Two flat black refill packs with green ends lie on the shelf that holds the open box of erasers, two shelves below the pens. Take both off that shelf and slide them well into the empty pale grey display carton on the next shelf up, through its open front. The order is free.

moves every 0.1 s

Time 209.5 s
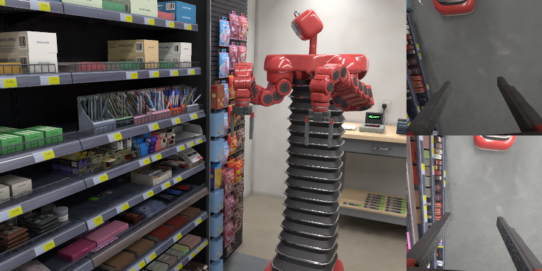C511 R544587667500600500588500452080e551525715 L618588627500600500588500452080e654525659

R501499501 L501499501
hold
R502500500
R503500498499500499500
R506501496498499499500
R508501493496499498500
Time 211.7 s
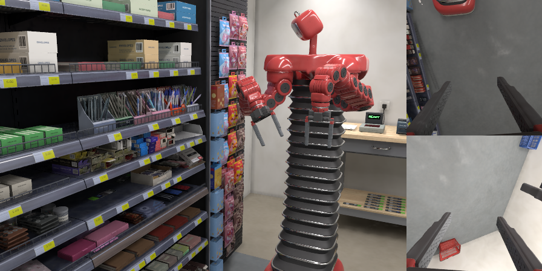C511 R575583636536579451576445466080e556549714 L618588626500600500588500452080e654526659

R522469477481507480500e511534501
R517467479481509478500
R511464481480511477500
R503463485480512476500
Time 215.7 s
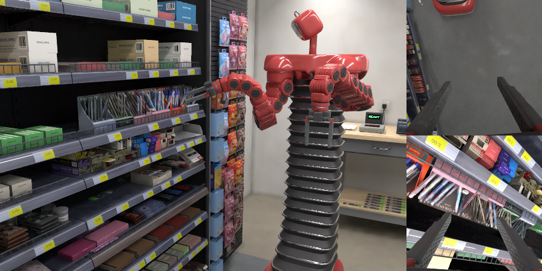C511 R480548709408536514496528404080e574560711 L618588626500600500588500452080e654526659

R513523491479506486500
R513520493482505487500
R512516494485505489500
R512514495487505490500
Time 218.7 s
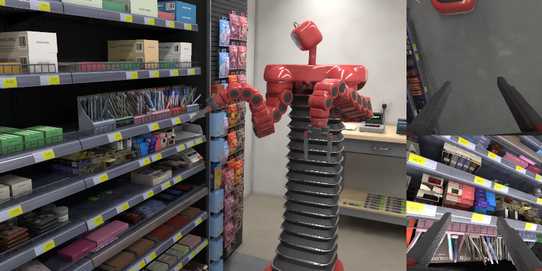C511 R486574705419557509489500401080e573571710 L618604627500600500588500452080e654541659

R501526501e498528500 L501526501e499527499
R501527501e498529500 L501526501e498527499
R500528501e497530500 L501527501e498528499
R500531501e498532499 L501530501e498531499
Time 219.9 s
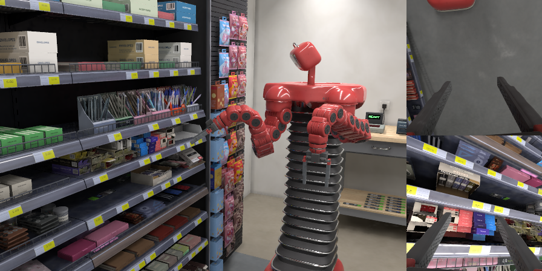C511 R486600705419557509489500401080e573598710 L618631627500600500588500452080e654568659

R500526501e498528500 L501526501e499527499
R500525501e498527500 L501524501e498526499
R501526501e498528500 L500526501e498527499
R501528501e498529500 L500528501e498528499
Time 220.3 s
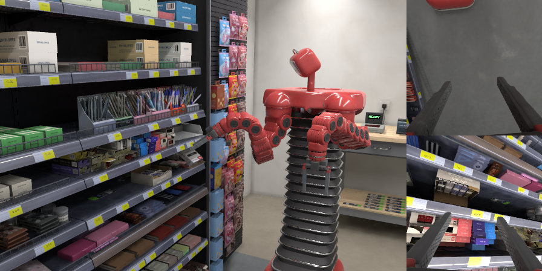C511 R486608705419557509489500401080e573606710 L618638627500600500588500452080e654577659

R501528501e498530500 L500529501e498529499
R501530501e498531499 L501529501e499530499
R501528501e498530499 L501528501e499529499
R501528501e498530499 L501528501e499529499
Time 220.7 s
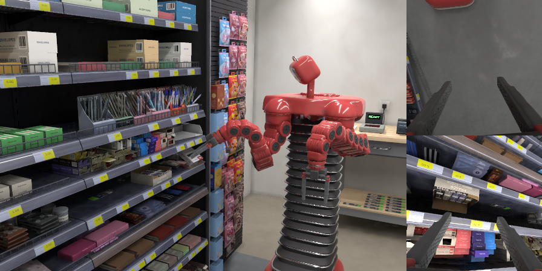C511 R486617705419557509489500401080e573615710 L618648627500600500588500452080e654586659

R500526501e497528500 L500526501e498527499
R500522501e496525500 L500522501e498525499
R500517501e496520500 L500517501e498520499
R501511501e497514499 L500511501
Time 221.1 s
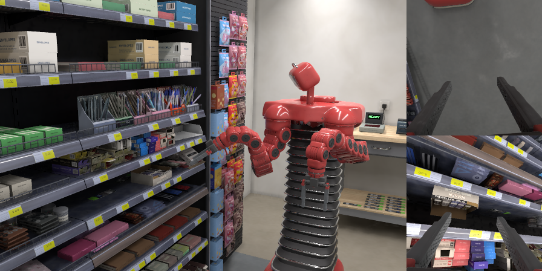C511 R486626705419557509489500401080e572623710 L618656626500600500588500452080e654594659

hold
hold
hold
hold
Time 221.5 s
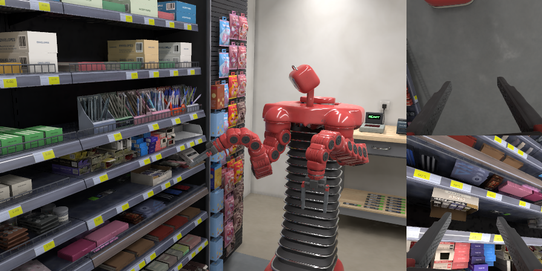C511 R486627705419557509489500401080e572625710 L618658627500600500588500452080e654596659

R499497509501503502460 L501500501
R496493517502506505460
R493487530504511510460
R491482539506514514460
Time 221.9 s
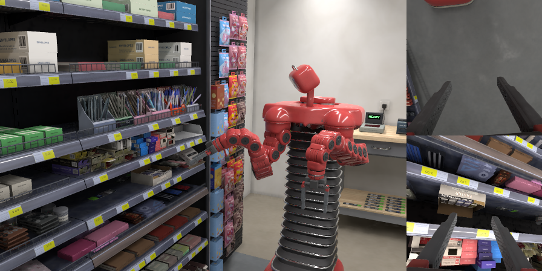C511 R485625711416552516482501402053e572626710 L618658627500600500588500452080e654596659

R491479546507517516460
R491478549508518517470
R491478550508518517500
R491477550508518518500
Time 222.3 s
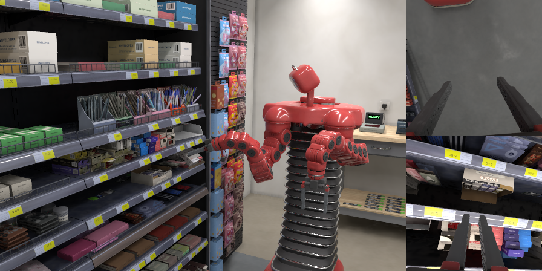C511 R482619726413535536464505407016e571632709 L618658627500600500588500452080e654596659

R492477550507518517500
R492476550507518518500
R492476550508518518500
R491478550508518517500
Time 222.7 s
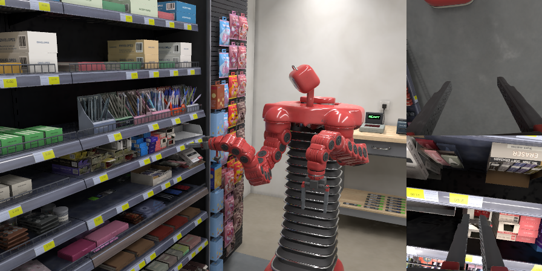C511 R479612741417516554446503416016e565640710 L618658627500600500588500452080e654596659

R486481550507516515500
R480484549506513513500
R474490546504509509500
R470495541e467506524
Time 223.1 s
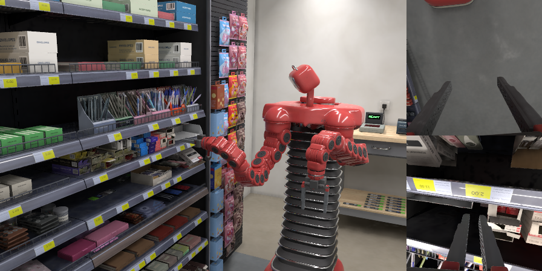C511 R473608756425501566434501425016e554646717 L618658627500600500588500452080e654596659

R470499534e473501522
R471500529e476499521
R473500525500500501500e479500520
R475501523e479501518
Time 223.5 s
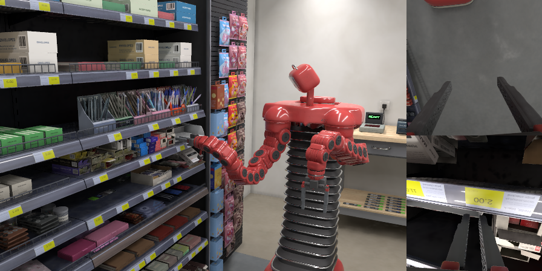C511 R464608765426500567433500426016e546646724 L618658627500600500588500452080e654596659

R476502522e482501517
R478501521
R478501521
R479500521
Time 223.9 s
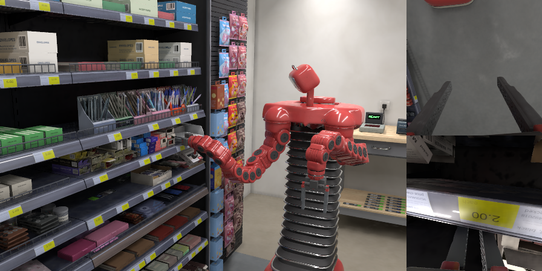C511 R456608771426500567433500426016e540645730 L618658627500600500588500452080e654596659

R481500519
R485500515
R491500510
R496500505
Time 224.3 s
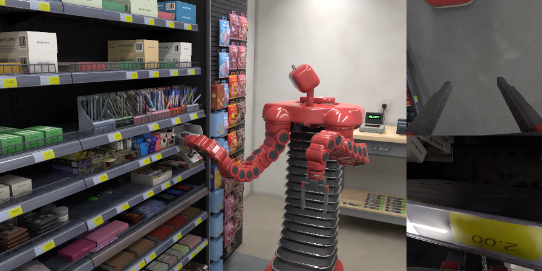C511 R452609776426500567433500426016e535645734 L618658627500600500588500452080e654596659

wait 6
R501498500
hold
hold
R505498497
R509498493
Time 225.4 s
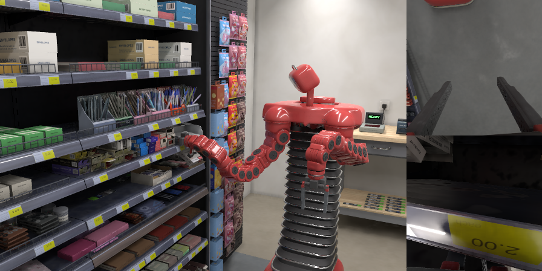C511 R451609776426500567433500426016e535645735 L618658627500600500588500452080e654596659

R516497488
R522495484499499499500
R527492482497497497500
R529490482495494493500
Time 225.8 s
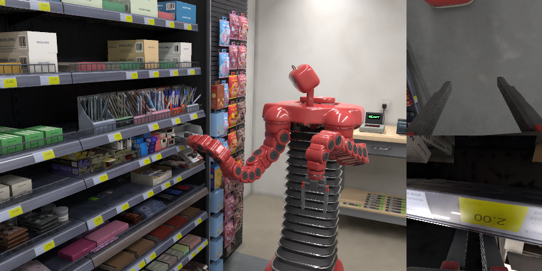C511 R457608771425501566434500425016e540645730 L618658627500600500588500452080e654596659

R527489484493491490500
R524489487492490487500
R522488490491488486500
R520488490491488486500
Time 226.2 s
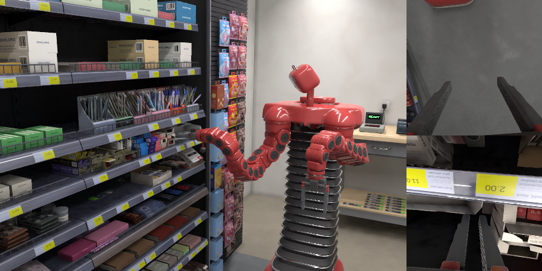C511 R465605766419516557442501418016e547635725 L618658627500600500588500452080e654596659

R517489492491489488500
R514491494493492490500
R509494496495495493500e507478500
R505497498498497496500
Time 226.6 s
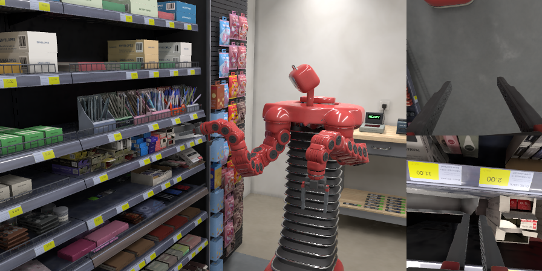C511 R469602764417530547451500413016e550624724 L618658627500600500588500452080e654596659

hold
hold
hold
hold
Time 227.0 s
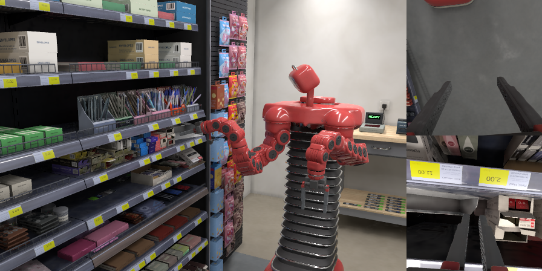C511 R470602763416531545452500412016e551622724 L618658627500600500588500452080e654596659

R504500509500504501540
R506501519500508501540
R505504531500513501540
R501506540501515502540
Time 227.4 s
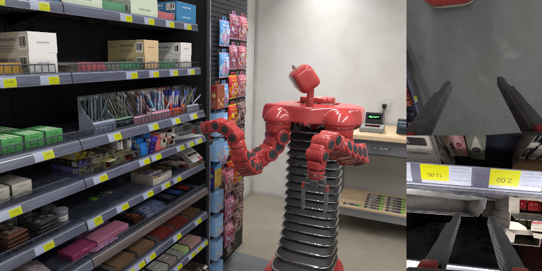C511 R471603769420530552445500416054e549624724 L618658627500600500588500452080e654596659

R493508541501514502528
R485509538501512501500
R480509532500509501500
R477509530500508501500
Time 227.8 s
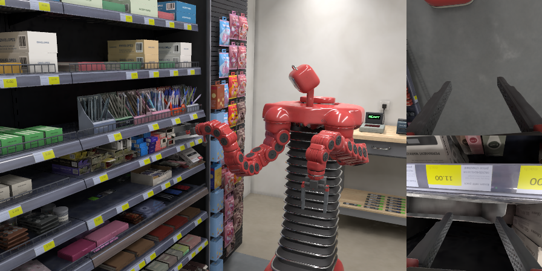C511 R466606780427529563435500424075e541628730 L618658627500600500588500452080e654596659

R476509527500507501500
R476509526501506501500
R480510522500505500500
R486511517500503500500
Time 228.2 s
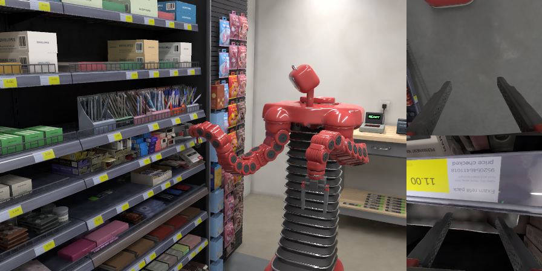C511 R459609788432528568429500429075e533630737 L618658627500600500588500452080e654596659

R493511510500500500500
R500509504500497500500
R507506500500493500500
R513502499500489500500e524505494
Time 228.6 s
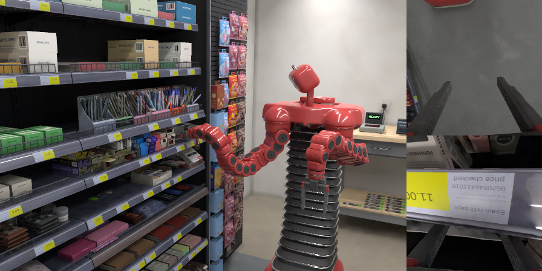C511 R459612789429527565432500427075e533633739 L618658627500600500588500452080e654596659

R517501498500486500500
R518500497500485500500
R516493496
R515485492500495501500 L500499501
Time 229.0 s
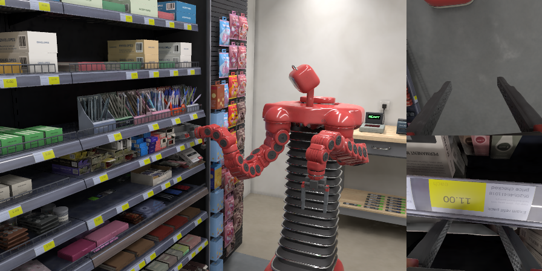C511 R464611788421527555443500418075e542633737 L618658627500600500588500452080e654596659

R522482482502500503500
R530485470504502506500
R534490457505504508500
R533493449506505509500
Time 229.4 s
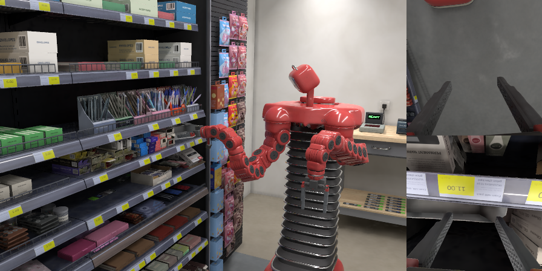C511 R472607778420520557442500418075e549633729 L618658627500600500588500452080e654596659

R526496441507506510500
R518498438508506511500
R511499443507505510500
R507500455506504508500
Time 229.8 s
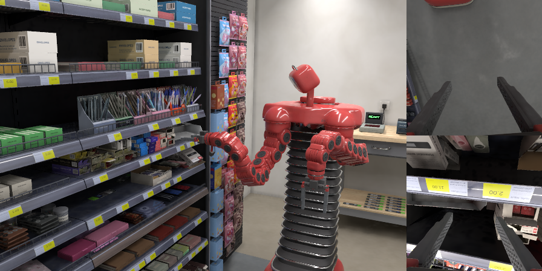C511 R477606760422507563437500422075e556642719 L618658627500600500588500452080e654596659

R504500471
hold
hold
hold
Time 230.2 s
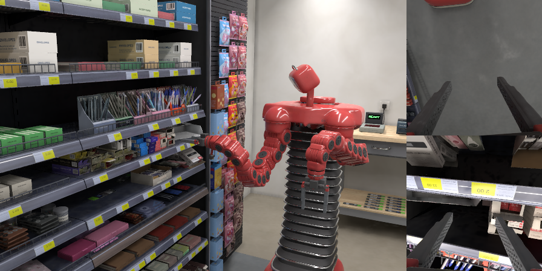C511 R478607754423504564436500423075e557645716 L618658627500600500588500452080e654596659

hold
R499499511498500498500e500494502 Le498500499
R497499523496501495500
R494499541493502492500
R489500553491503490500
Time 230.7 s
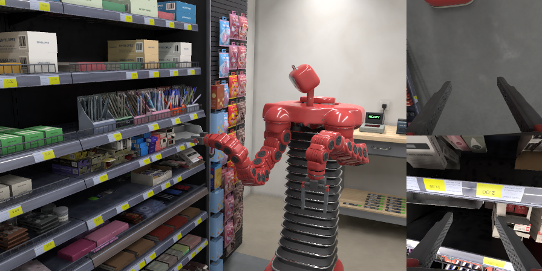C511 R477607759424509564436500424075e556642717 L618658627500600500588500452080e654596659

R483501556491504490500
R476501553492504491500
R471503547494504493500
R467504542496504495500
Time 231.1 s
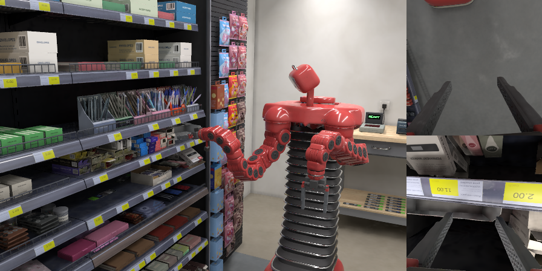C511 R471607774428521566433500426075e544635726 L618658627500600500588500452080e654596659

R466504539497503497500
R466504535497503497500
R473508528
R481511519
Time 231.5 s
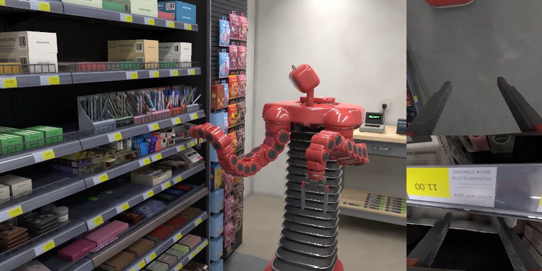C511 R460609787432527568429500429075e533632737 L618658627500600500588500452080e654596659

R490511511
R496508504499500500500
R500504502
hold
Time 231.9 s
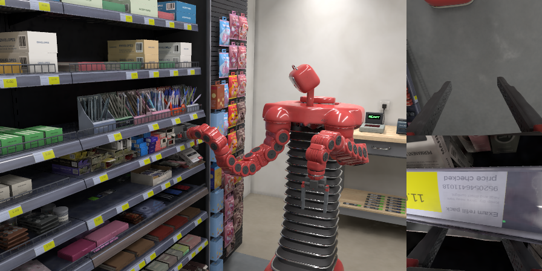C511 R457612790432527568429500430075e531634739 L618658627500600500588500452080e654596659

hold
R499504500
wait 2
R501504500499498499500
R503504499499497499500
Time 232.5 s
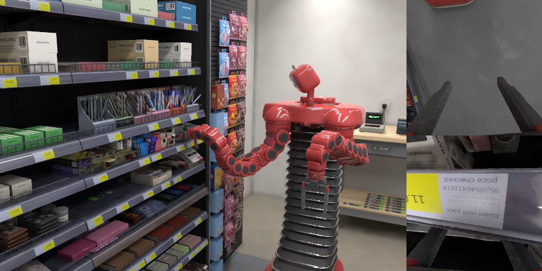C511 R458612790432526568429500429075e531634739 L618658627500600500588500452080e654596659

R506504499499494499500
R508504499499493499500e515502496 Le498500499
R509504499499491499500
R510504498499491499500
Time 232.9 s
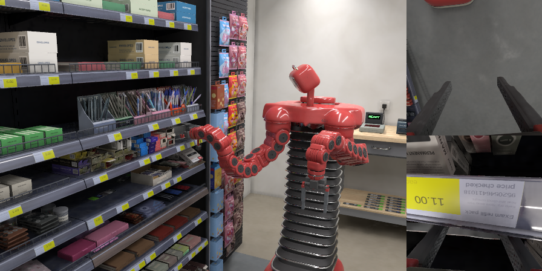C511 R459612789428526564433500425075e535635739 L618658627500600500588500452080e654596659

R511504498499490499500
R511504498499491499500
R509503498499491498500
R508501498499493498500
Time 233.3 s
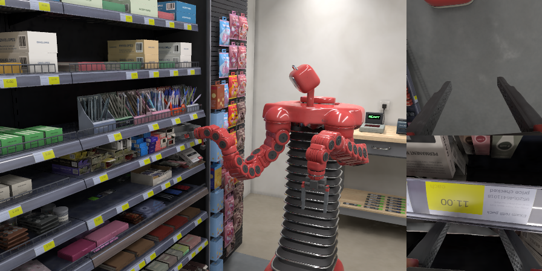C511 R463612789421526556443500418075e541635737 L618658627500600500588500452080e654596659

R508494496
R510486492500498500500
R519482482501502503500
R529483471503504506500
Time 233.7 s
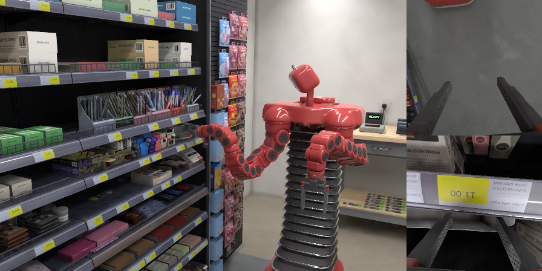C511 R466609786419526553445500416075e543632735 L618658627500600500588500452080e654596659

R534488458504506507500
R533490450505507508500
R525492441505507507500
R517493438505506507500
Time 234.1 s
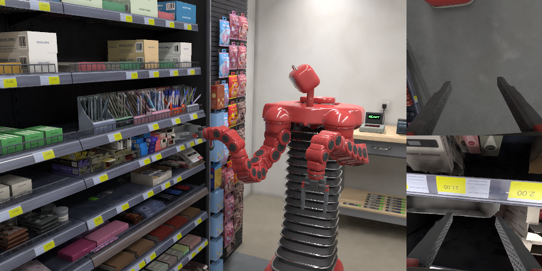C511 R475606772421517559440500420075e552636723 L618658627500600500588500452080e654596659

R510494443504505505500
R507495454503504504500
R504497471502502503500
R502498486
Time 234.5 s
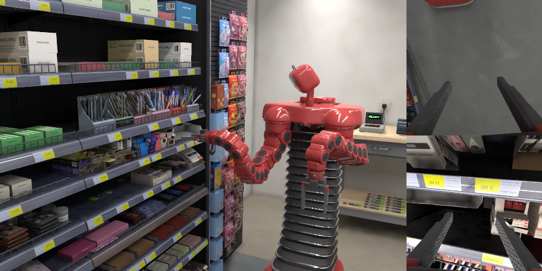C511 R478604756423511563436500423075e555639715 L618658627500600500588500452080e654596659

R501499495
hold
hold
hold
R501503500503499497460
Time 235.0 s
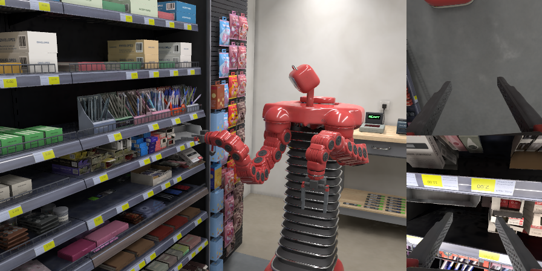C511 R478604754423510563436500423075e555639715 L618658627500600500588500452080e654596659

R502506498506497494460
R503512497511495490460e513508499 Le497499499
R505516495514493487460
R505520494517493485460
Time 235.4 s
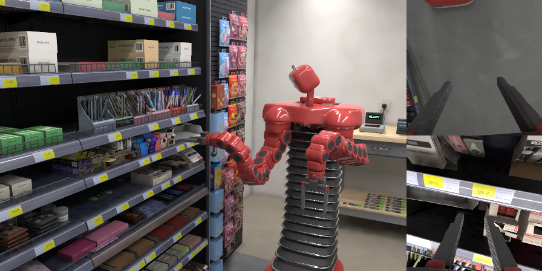C511 R478607753422511562439509421037e558641715 L618658627500600500588500452080e654596659

R506520494518492485470
R506520494519492484500
R506521494518492484500
R506522494519492484500
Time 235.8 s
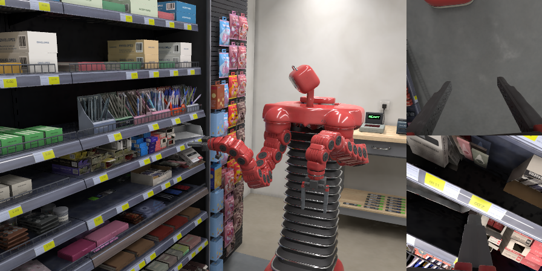C511 R480614751418513556452537421000e564645714 L618658627500600500588500452080e654596659

R506522494519492484500
R506521494519492484500
R506520494518492484500
R505521495518492484500e517505501 Le499501499
